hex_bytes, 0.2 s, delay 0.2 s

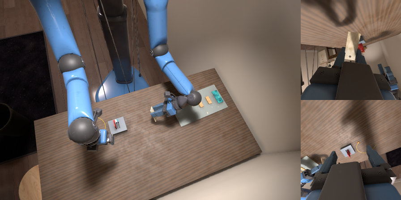R -170 715 101, 0 100 0, -100 0 -4, 94. L 69 849 279, -78 61 -11, -19 -41 -89, 35. Base. Camera 951, 5 92 38, 100 -6 0

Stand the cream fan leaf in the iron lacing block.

8008008008008008000006D58D8A176A1660657BBC800800800
